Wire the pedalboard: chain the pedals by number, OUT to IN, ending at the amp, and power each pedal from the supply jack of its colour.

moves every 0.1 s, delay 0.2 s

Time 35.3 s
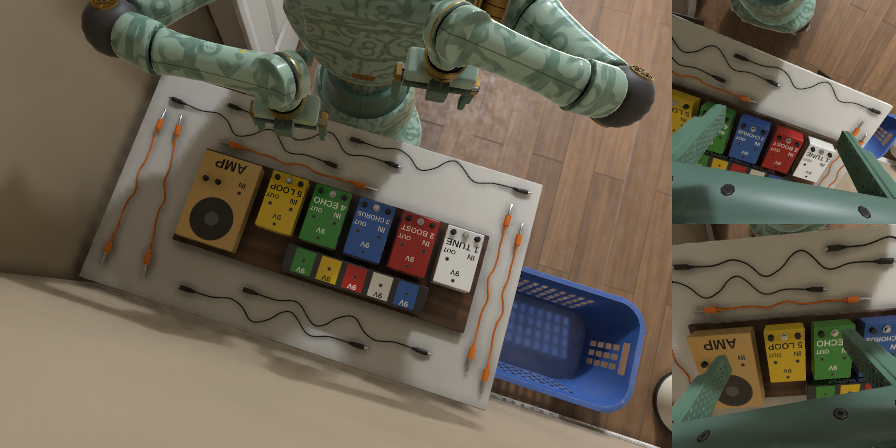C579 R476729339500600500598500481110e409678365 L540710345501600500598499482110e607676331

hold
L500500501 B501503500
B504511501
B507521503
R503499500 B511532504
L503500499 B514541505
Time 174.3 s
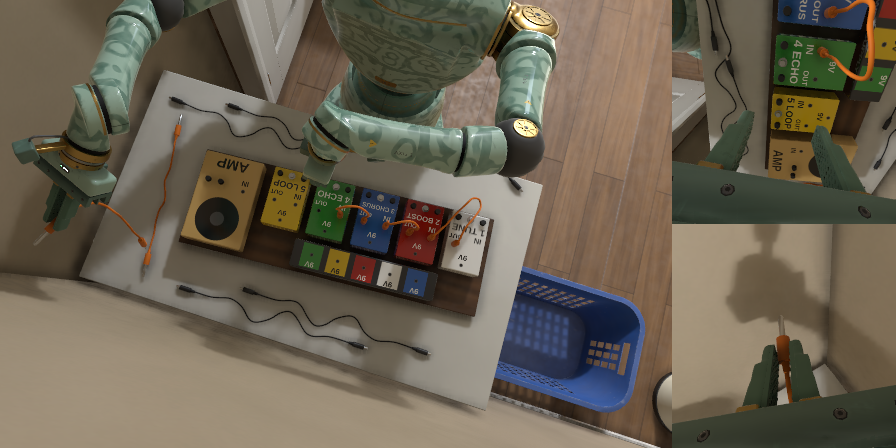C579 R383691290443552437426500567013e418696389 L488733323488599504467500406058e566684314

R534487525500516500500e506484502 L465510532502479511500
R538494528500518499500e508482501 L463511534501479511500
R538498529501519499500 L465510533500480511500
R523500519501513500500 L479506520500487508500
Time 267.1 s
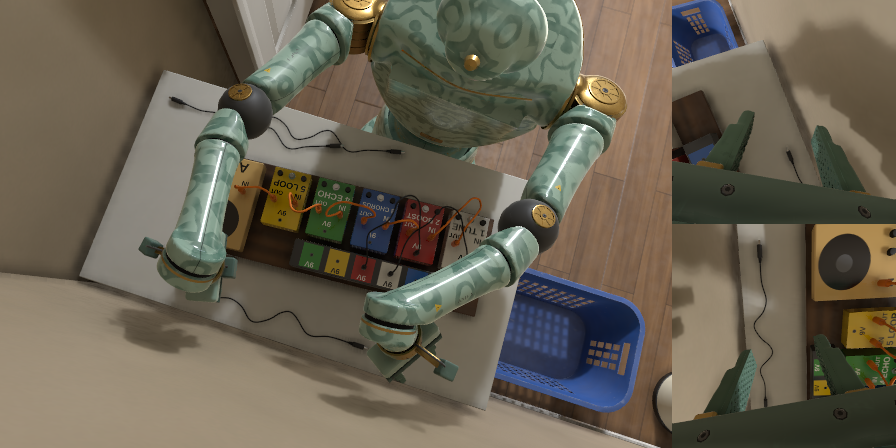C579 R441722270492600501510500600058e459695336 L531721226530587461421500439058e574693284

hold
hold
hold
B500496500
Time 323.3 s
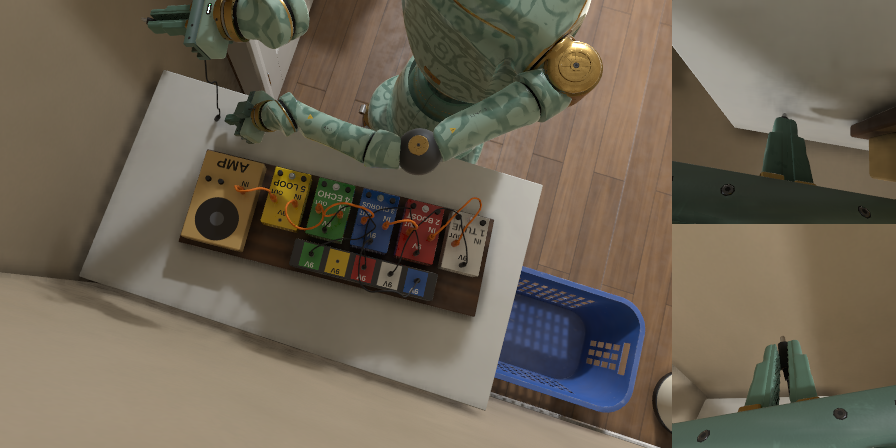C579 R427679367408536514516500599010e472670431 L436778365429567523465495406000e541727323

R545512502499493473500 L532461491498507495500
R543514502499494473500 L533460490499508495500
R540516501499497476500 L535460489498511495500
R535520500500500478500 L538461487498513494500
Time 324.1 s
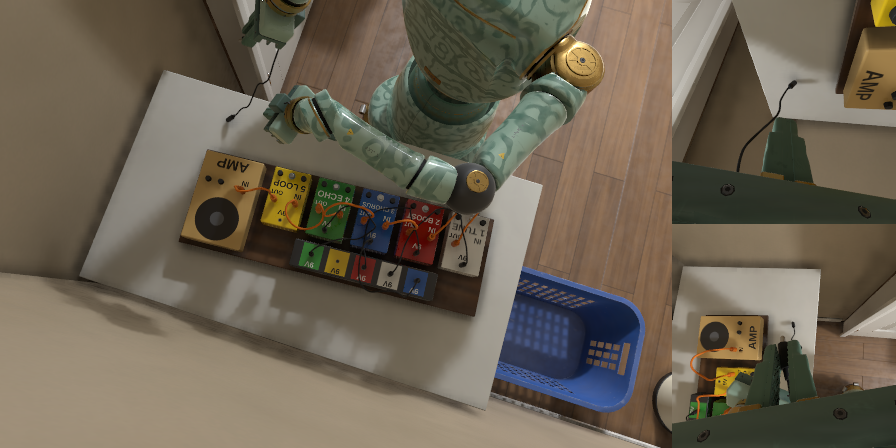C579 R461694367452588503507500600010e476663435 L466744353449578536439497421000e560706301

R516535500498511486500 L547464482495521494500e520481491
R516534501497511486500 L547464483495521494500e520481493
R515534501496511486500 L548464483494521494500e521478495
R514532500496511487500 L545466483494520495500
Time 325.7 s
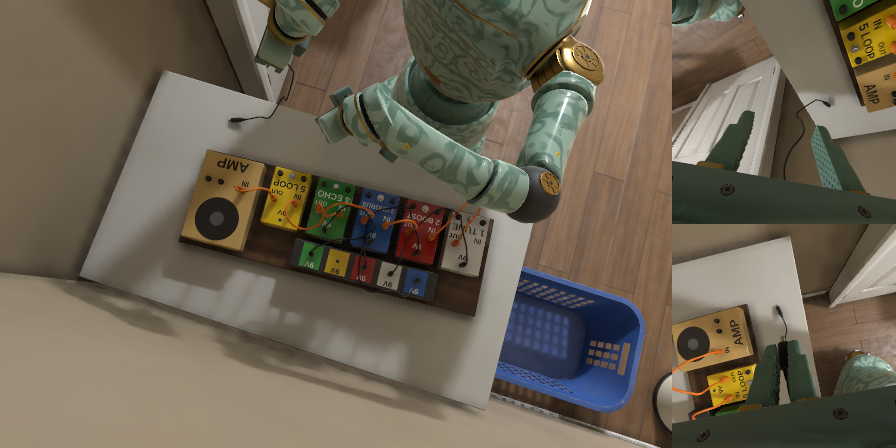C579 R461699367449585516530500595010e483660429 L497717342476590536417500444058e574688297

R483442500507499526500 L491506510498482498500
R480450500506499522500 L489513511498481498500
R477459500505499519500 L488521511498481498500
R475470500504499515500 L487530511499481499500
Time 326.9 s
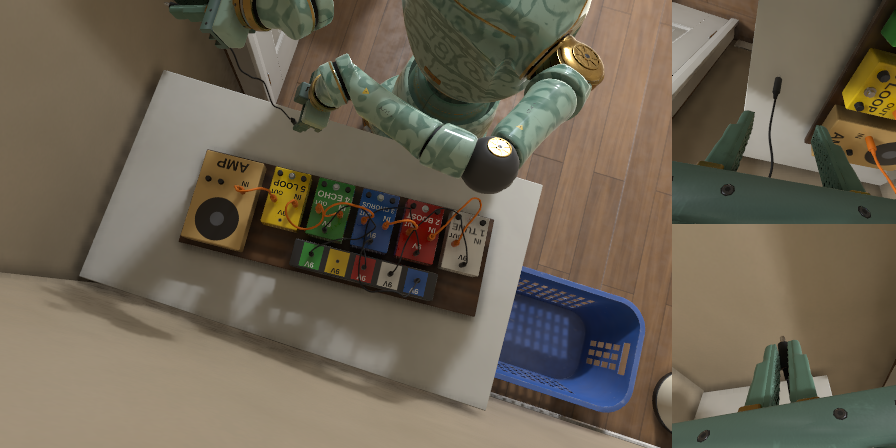C579 R435671367411537526528500596010e482662425 L476754356459591510475500403058e555692310

R500514500 L478528505502500507500
R501508500 L486516502501500505500
L495504501
L500499500
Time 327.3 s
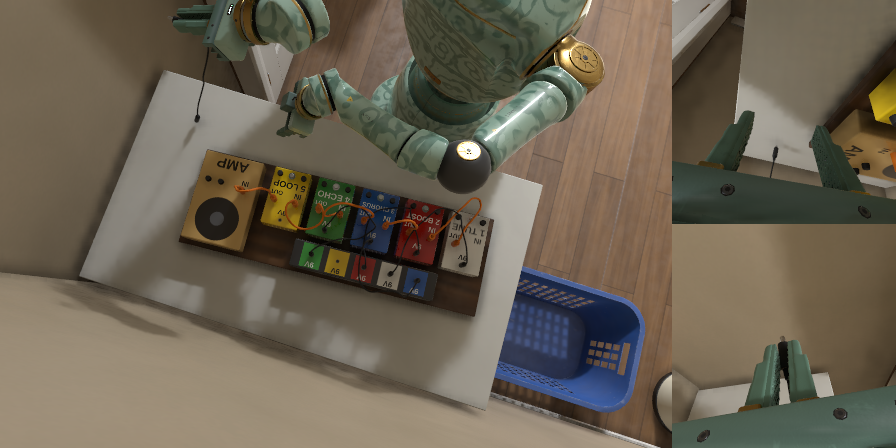C579 R434678367411537526528500596010e480664425 L467767359451586512476500403058e550702312

hold
hold
hold
R501499501
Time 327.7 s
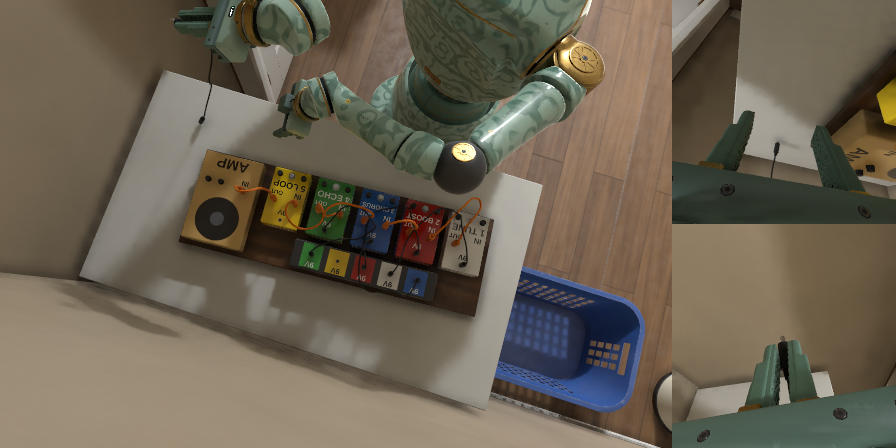C579 R434678367411538526528500596010e480664425 L466767359450586512476500403058e550702312

hold
R501497501 L503498500
R500493501 L506495499500500499500
R501491500 L508493498499500498500
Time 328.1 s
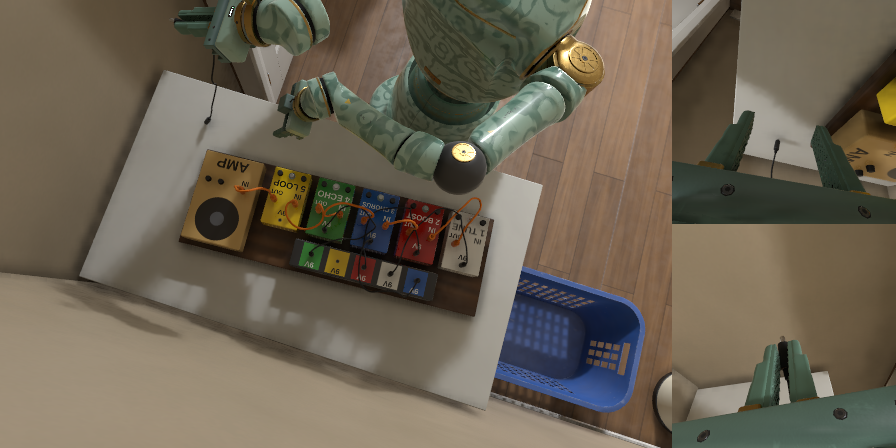C579 R434678368411538526528500596010e480663425 L466767359450586512476500403058e550702311

R501490500 L508493499499500498500
R501490500 L508493499500500498500
R501490501 L509493499500500498500
L508493499499500498500
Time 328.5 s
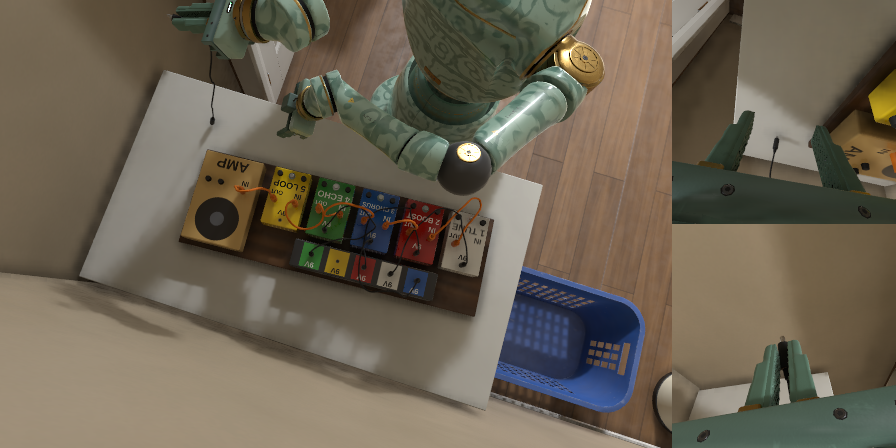C579 R434675367411538526528500596010e481663425 L469765358452587512476500403058e552699310

R501500500 L506495499
R500508500 L503497500500500499500
R500516500
R500515501
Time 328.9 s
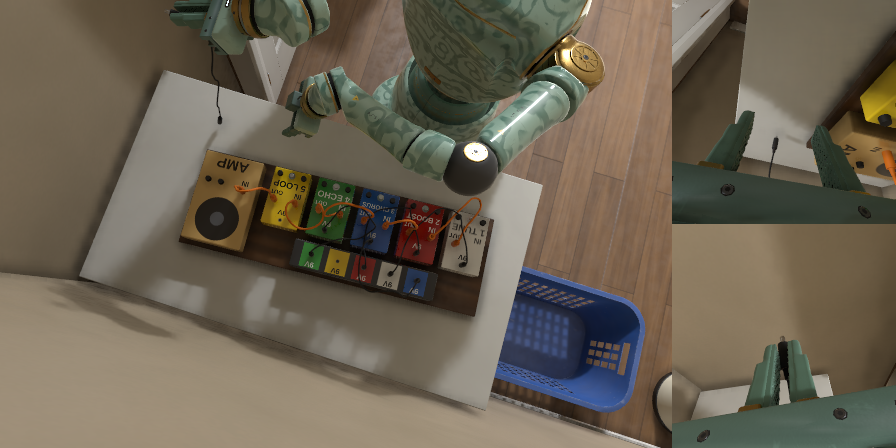C579 R434674368411538526528500596010e481663425 L472762358454588511476500403058e553697310

hold
L501499500
hold
hold
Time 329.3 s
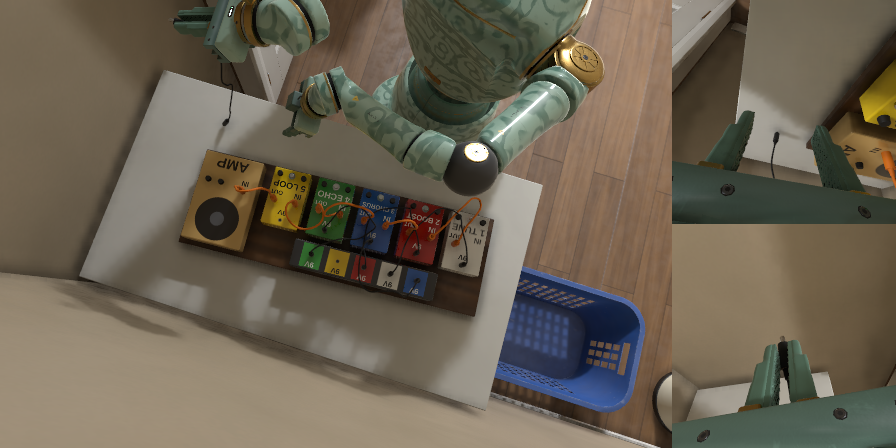C579 R434678368411537526528500596010e480663425 L472762358455588511476500403058e553697310

hold
R501496501 L504497500
R501492500 L507494499
R501490500 L508493498
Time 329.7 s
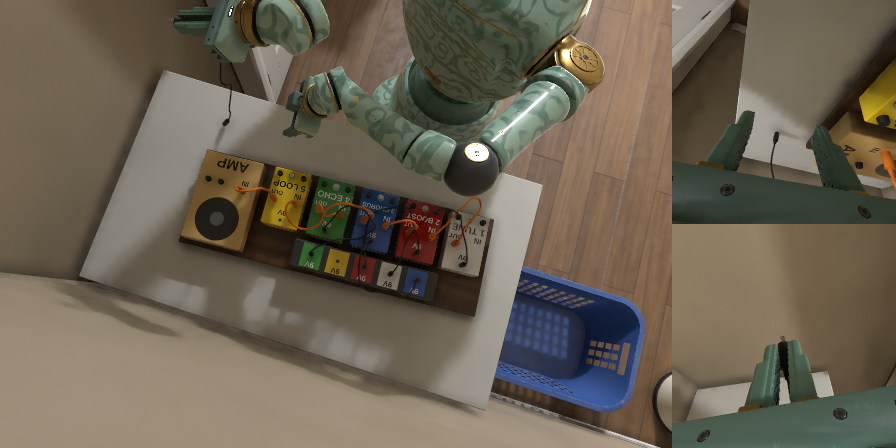C579 R434678368411538526528500596010e480663425 L472762357455588511476500403058e554697309

R501490501 L508494498
R501491501 L508494499
R501491500 L508493499
R501494500 L507494499
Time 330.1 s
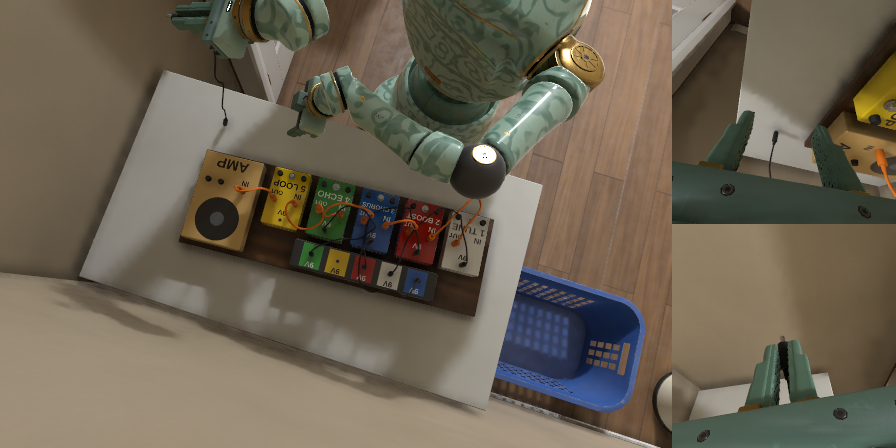C579 R434674368411538526528500596010e481663425 L475759357454588511476500403058e556694307

R501499500 L506495499
R500508501
R500516501
R500519501
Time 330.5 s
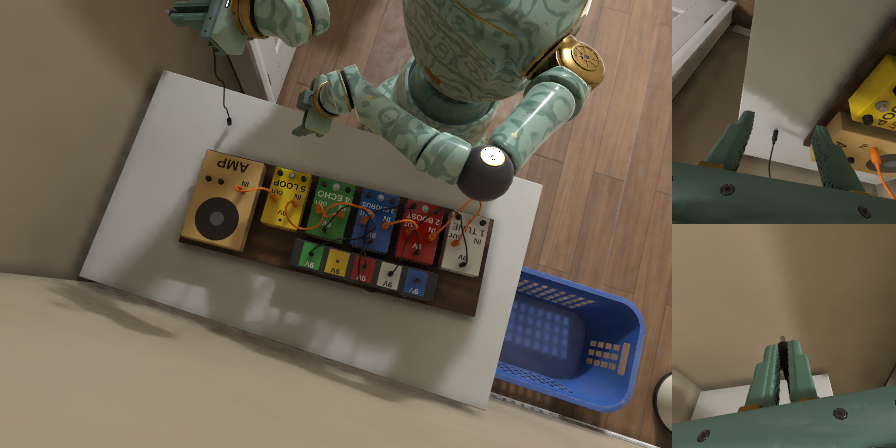C579 R434673367411538526528500596010e481663425 L478757356454588511476500403058e558693306

R501518501
R501511501
hold
hold
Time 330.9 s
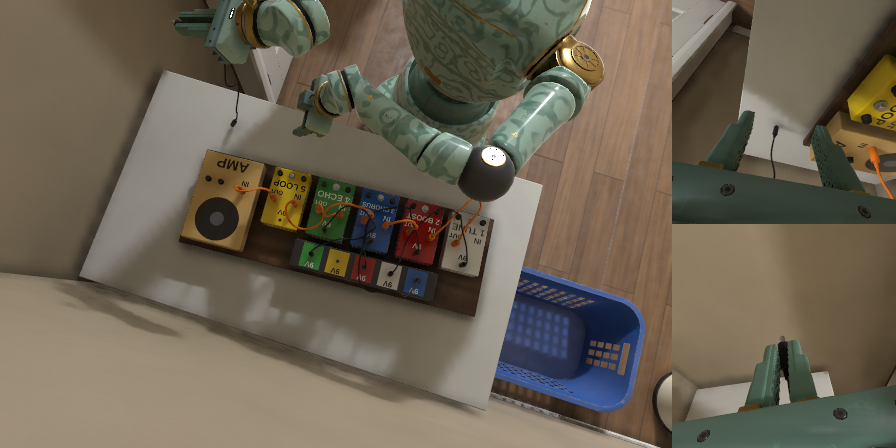C579 R434681368411537526528500596010e480664426 L478757356454588511476500403058e558693306

R501499500
hold
hold
hold
R501498500
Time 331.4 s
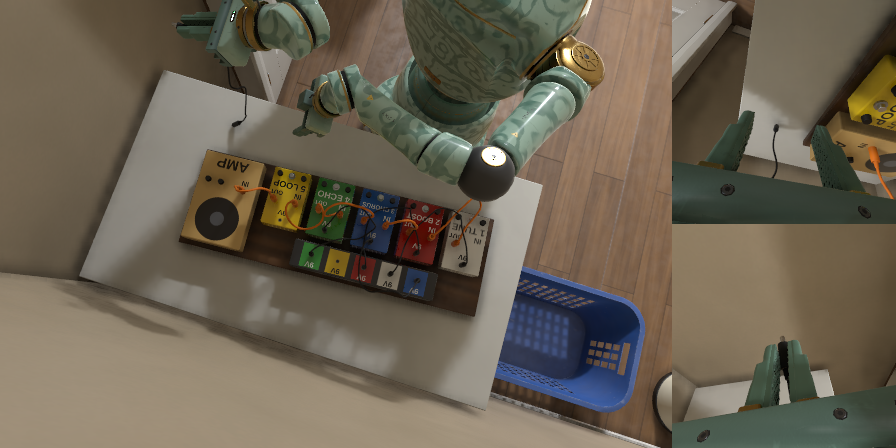C579 R434681367411538526528500596010e480664425 L478757356454588511476500403058e558693306

hold
hold
hold
R500496501 L504497500
R501492501 L507494499
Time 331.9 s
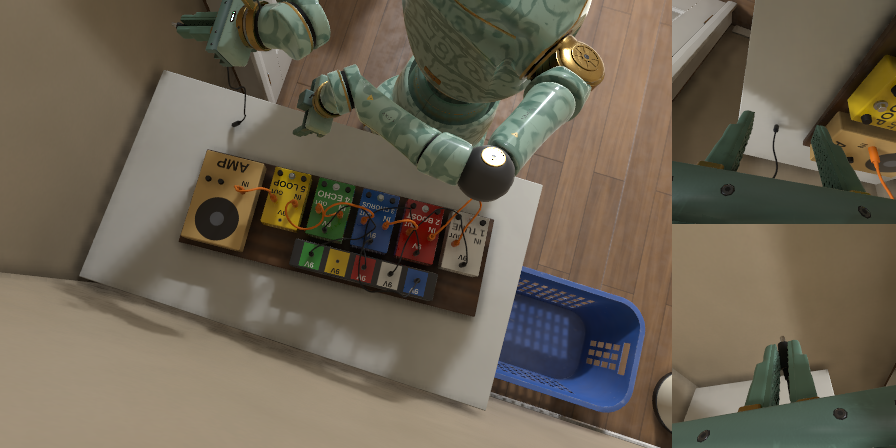C579 R434681367411538526528500596010e480664425 L478757356454588511476500403058e558693306

R501490501 L509493498
R501490500 L508493499
R500491500 L508493499
R500492501 L507493498
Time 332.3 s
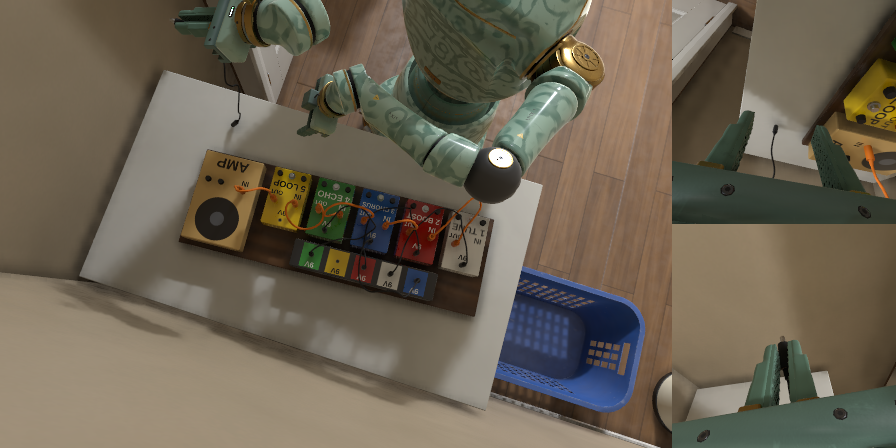C579 R434678367411538526528500596010e481663425 L481755355454588511476500403058e561691305

R501494501 L507494499
R501499500 L506495500
R501508500
R501516500 L501499500
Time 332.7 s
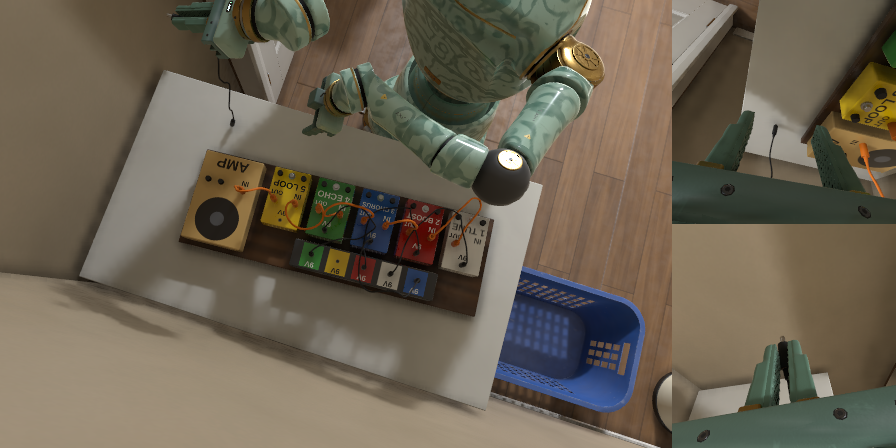C579 R434676367411538526528500596010e481663425 L484752355454588511476500403058e563689304

R500519501
R500518501
R501510501
R501503501
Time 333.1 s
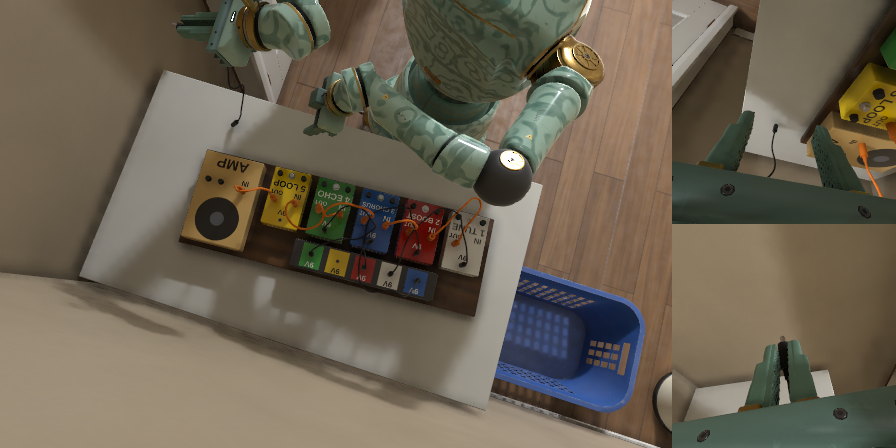C579 R434683367411537526528500596010e480664425 L484752355454588511476500403058e564689303

hold
hold
hold
R498496501 L492504502500501501500
R495494502 L483509504500501502500
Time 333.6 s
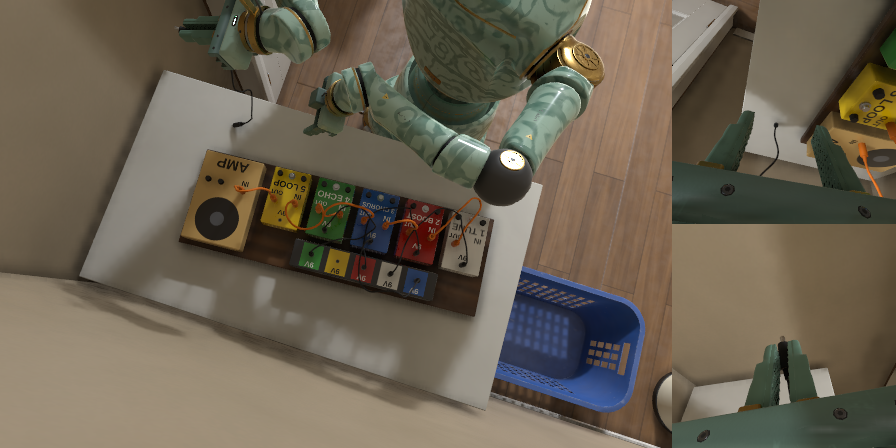C579 R434684368411538526528500596010e480664426 L484752355454588511476500403058e564689303

R493494502 L479511505501501503500e486510507
R494493502 L479511504501501503500
R495492501 L479511504500501503500
R495493501 L479511504500501503500
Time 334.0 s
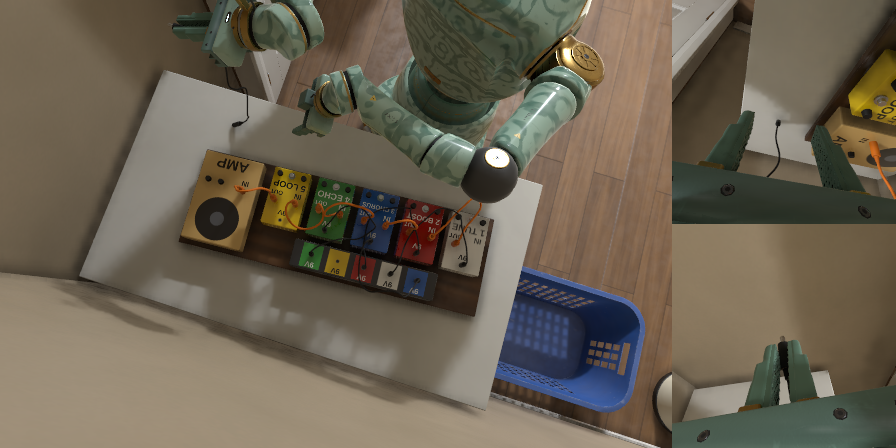C579 R431682368411538526528500596010e479664426 L476757356452587513475500403058e558694306

R494493502 L479510504501501503500
R494493502 L480510505501501503500
R494493502 L480510505501501503500
R494493502 L480510505501501503500
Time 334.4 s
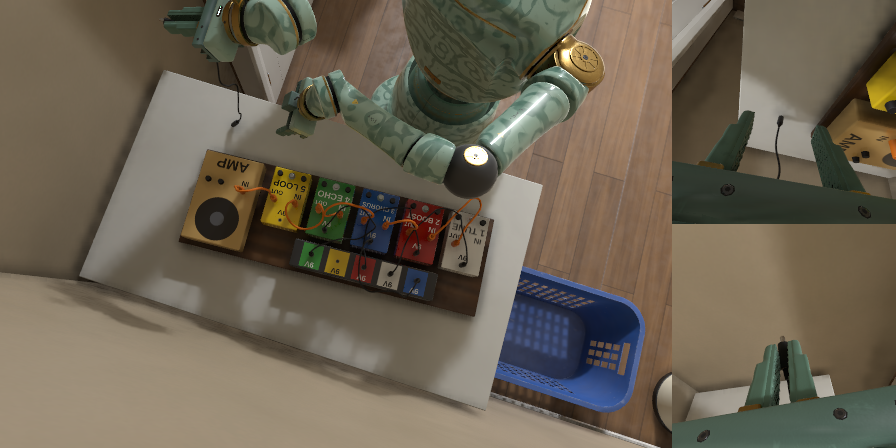C579 R429679369411538526528500596010e478665426 L466762358449585514473500404058e552700310

R495493502 L480510504500501503500
R495493502 L479510504500501503500
R495493502 L479510505501501503500
R495494501 L481510504501501503500
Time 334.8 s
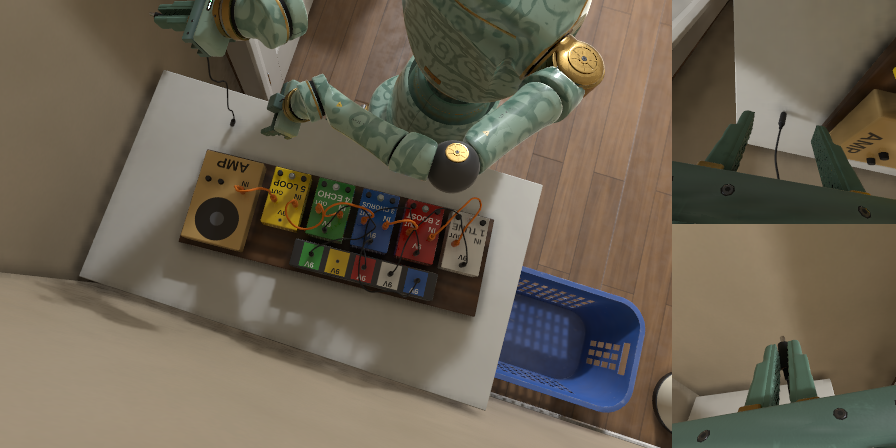C579 R426676370411538526528500596010e477666427 L457767360446583516471500404058e547707314

R497496501 L489506502
hold
hold
hold
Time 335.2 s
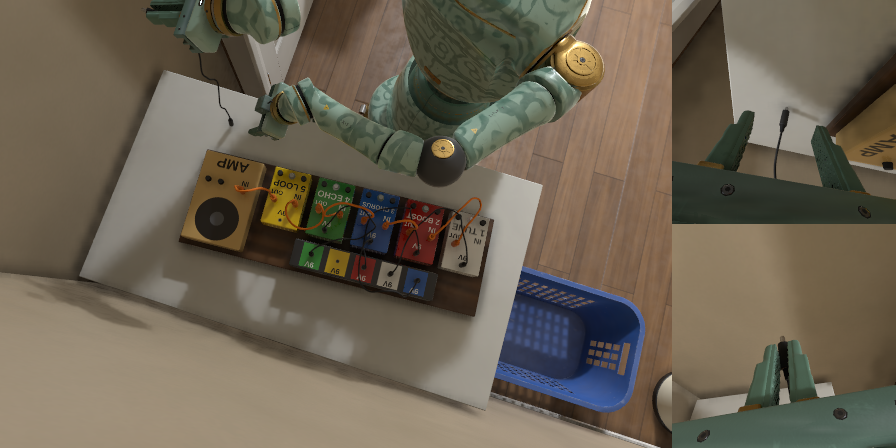C579 R424675370411538526528500596010e476667427 L452770361444581517470500404058e544711317

R500499500 L500499500
L493502501499500500500
L482508504497500500500
L475512506496500500500
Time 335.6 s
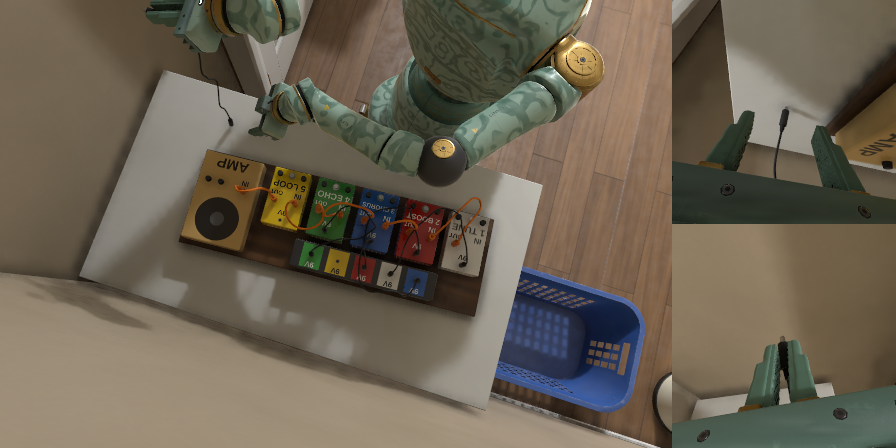C579 R424675370411538526528500596010e476667427 L451770361444581517470499404058e543712318

L472513506496500500500
L479510504497500500500
L491504502
L498499501
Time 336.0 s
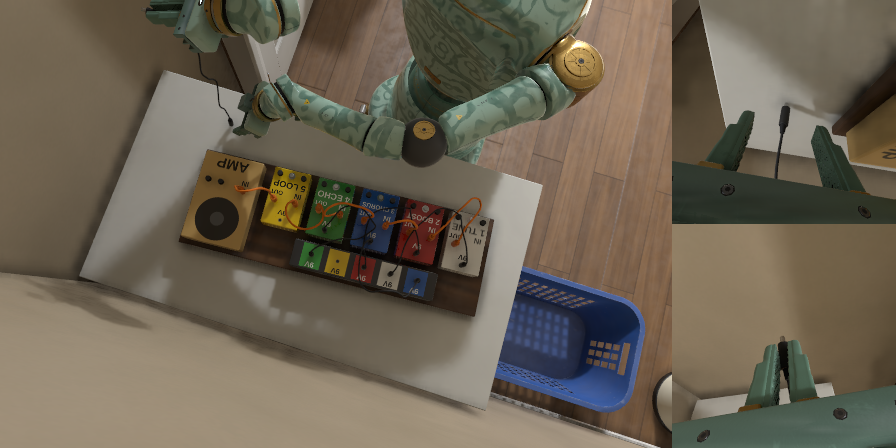C579 R424675370411538526528500596010e476667427 L440776364445582513470495405058e537718331

hold
L500499500
L496505500500500501500
L488515502501500503500
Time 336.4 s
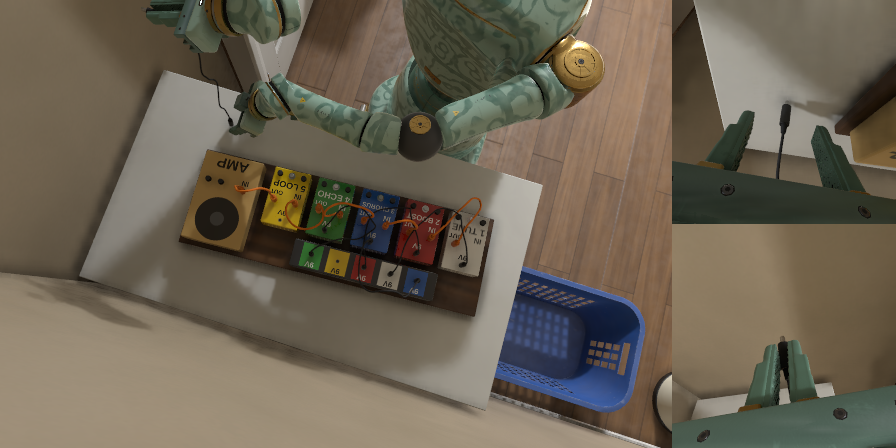C579 R424675370411538526528500596010e476667427 L439776364444582512470494405058e536718332

L485518503501500504482
L489512502
L495506502500499501460
L499501501500499500460
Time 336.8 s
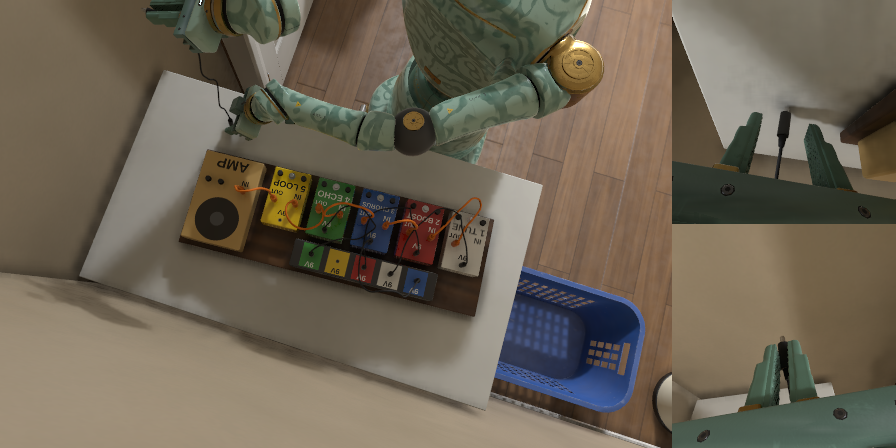C579 R424675370411538526528500596010e476667427 L434782365442580513470494405040e534725338

L501500500500500500500
hold
R508503499499500494500 L503487500500503500500
R521510496496499484500 L507464500500508499500e504479485
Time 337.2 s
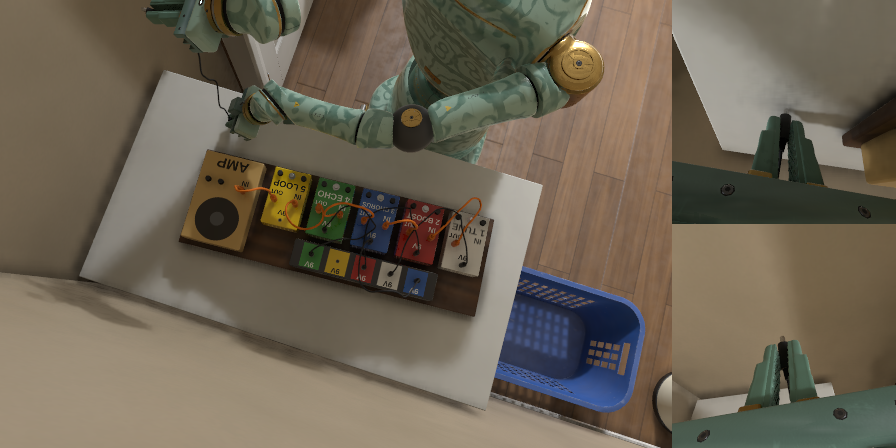C579 R424675370411538526528500596010e476667427 L434783365441580513471494405010e534725338

R530514493494499478500 L511447499500512499500e506471480
R532516493493499475500 L513443498501513499500e507473481
R529519493494500475500 L516446496501515499500e509477481
R527522494494501476500 L521450493501517499500
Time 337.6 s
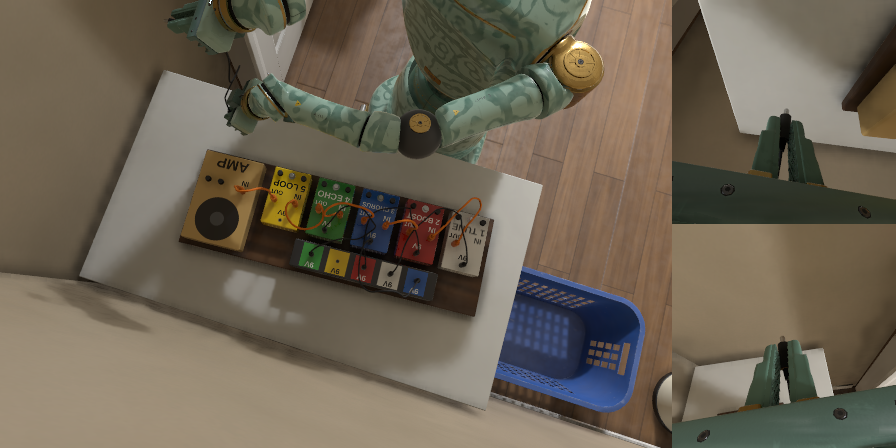C579 R435681367426564521527500596010e480664425 L437763364445580522457495410010e537715331

R525527495494503476500 L529454488501518499500
R523531496493504477500 L535459483500520498500
R521534496493505477500 L539462480500522498500
R519536496493506478500 L542464479501523498500
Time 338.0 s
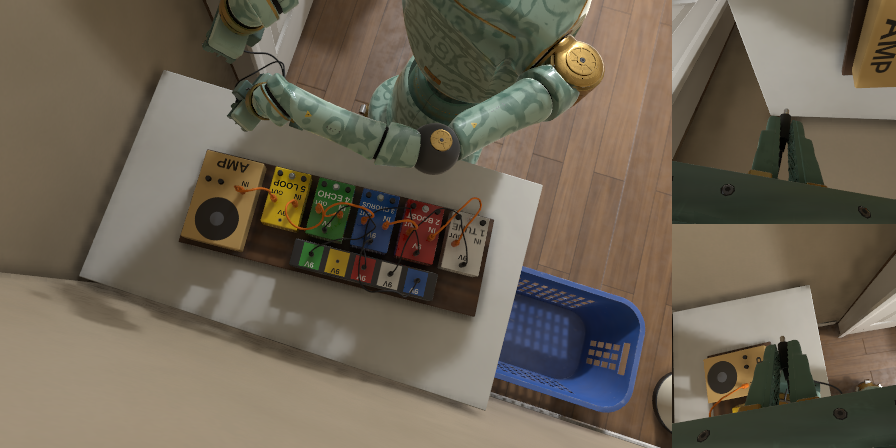C579 R446693364453587514531501595010e479665425 L449744358454581536435496424010e543708319

R519536496493506478500 L543465479501523498500
R520535496492506478500 L543465478500523498500e518486484
R520535496491506479500 L543465478500523498500
R520535496491505479500 L543465479500523498500e511490492
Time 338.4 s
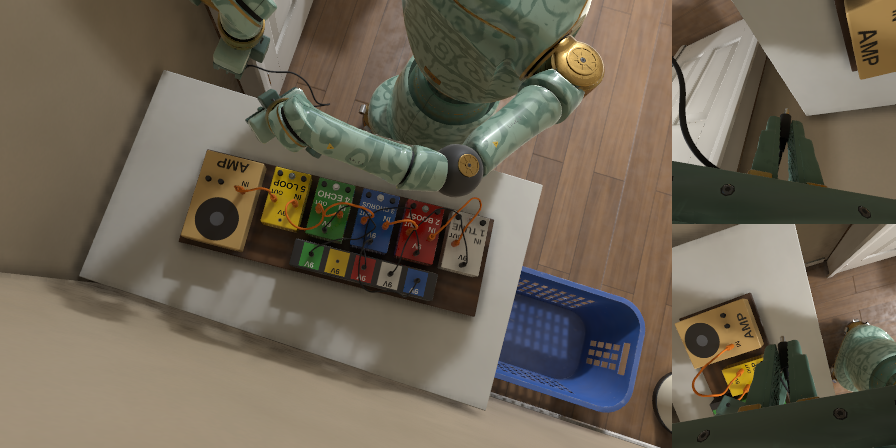C579 R454709362486599506540500592010e472671428 L467728348470582549413498450010e551703309

R515527497493504484500 L534473483500518498500e504495497
R507512499496502492500 L517487492
R502502500
hold
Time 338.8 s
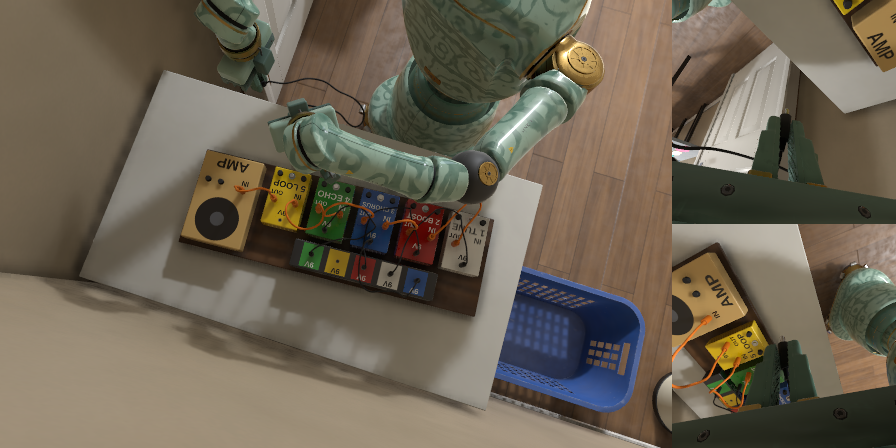C579 R460720360508600495545501589010e465679433 L480718341484582555404500472010e555700307

hold
hold
hold
hold
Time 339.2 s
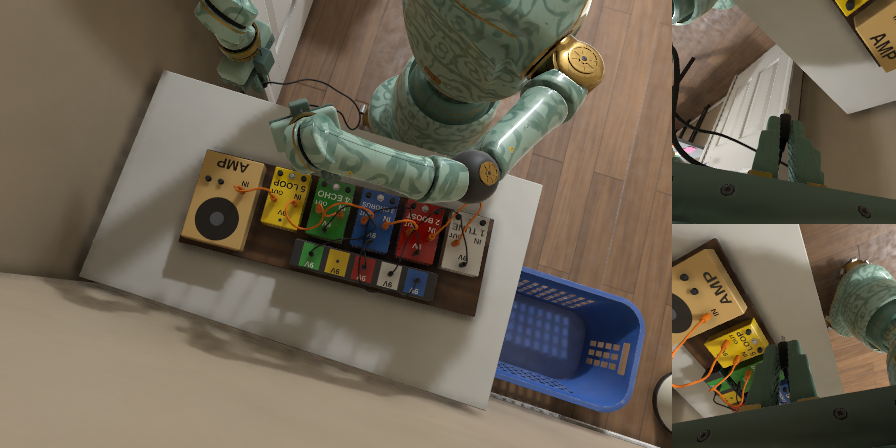C579 R460720360508600495545501589010e465679433 L480718341484582555404500472010e555700307

R500500501
hold
hold
hold
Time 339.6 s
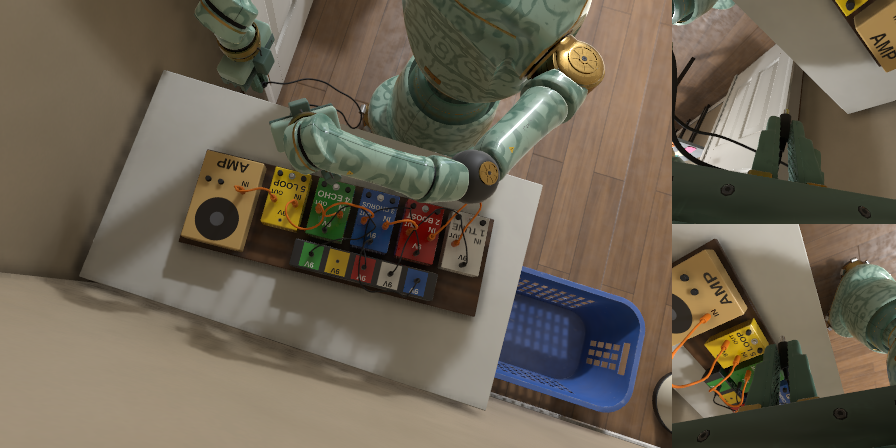C579 R460720360508600495545501589010e464679433 L480718341484582555404500472010e555700307

hold
hold
B501499502
B503497507
B506493514
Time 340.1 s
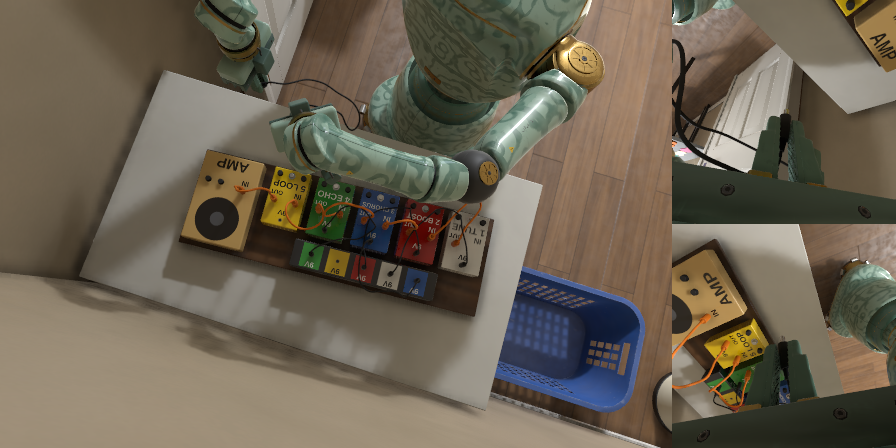C579 R460720360508600495545501589010e464679433 L480718341484582555404500472010e555700307

B510490521
B513487527
B515484533
B516483537
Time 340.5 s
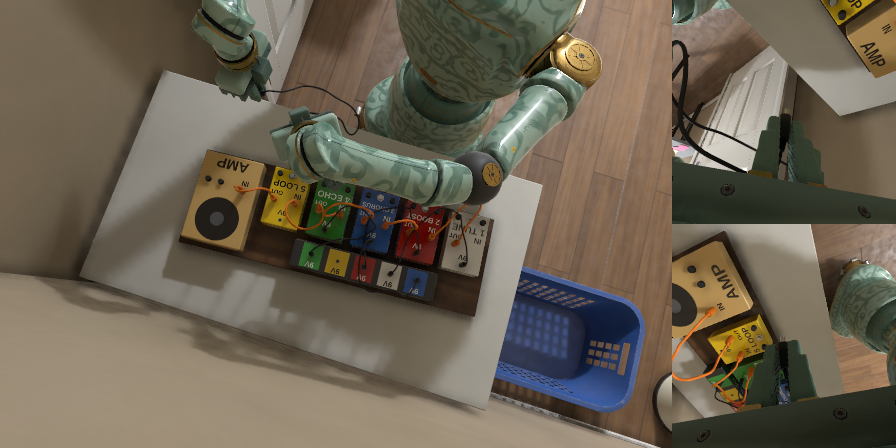C579 R459720353508600496539501592010e458679426 L479718335481582554406500466010e556700305

B517482539
B518481539
B518481539
B517483537
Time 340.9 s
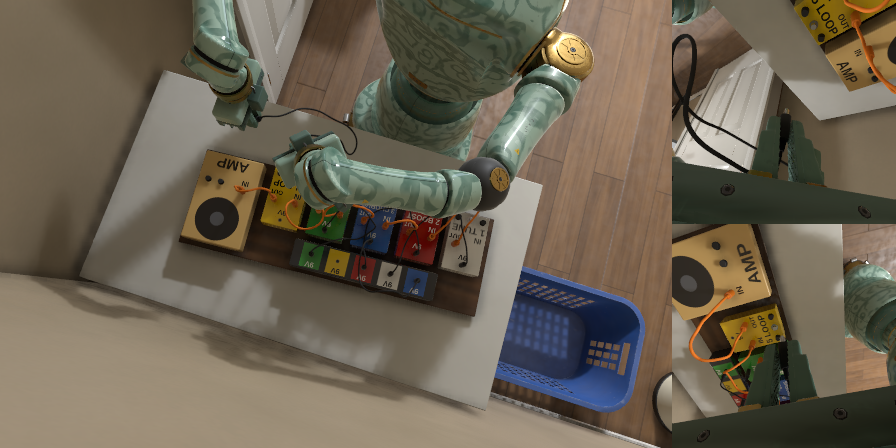C579 R457720338509600497528501596010e448679411 L480718324475582551411500455010e560700303

B515485533
B513487528
B510489523
B507492516
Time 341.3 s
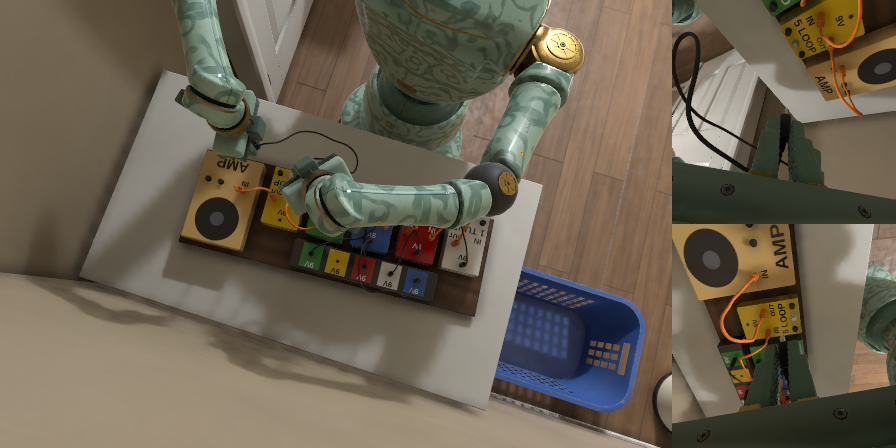C579 R457720326509600498518501598010e441679397 L481718313470582548416500446010e563700301

B504496509
L501499501
hold
hold
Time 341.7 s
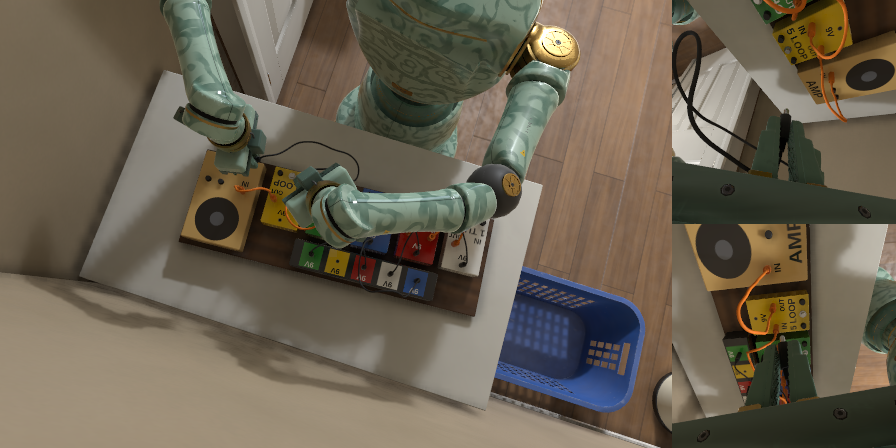C579 R457720322509600498515501599010e439679393 L482718310468582547417500444010e564700301

hold
hold
hold
R503498487499497492500e501513488 L512501479498501499500
R506497474498494484500e503532472 L522504457496503498500e502502499
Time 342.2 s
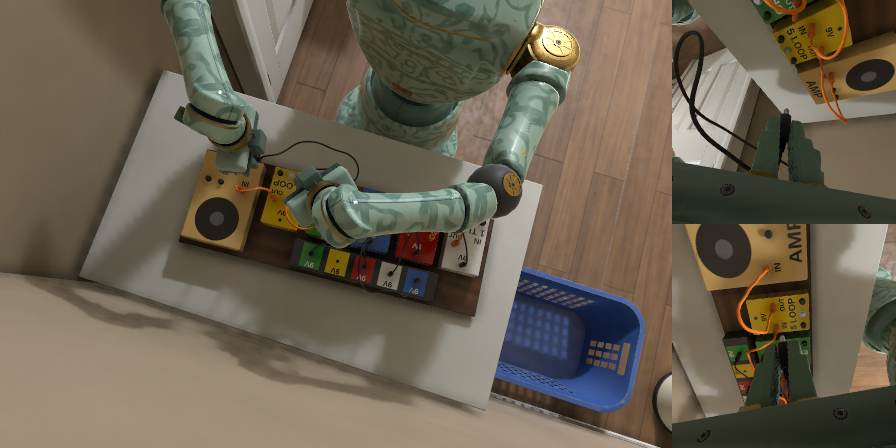C579 R457720322509600498515501599010e439679393 L482718310468582547417500444010e564700301

R507499468498493482500e507546462 L526507448496504497500
R506501469499493482500e519546458 L525509451495503497500
R505509475499494483500e522535465 L522513459495503498500
R507519480500496485500 L519520467
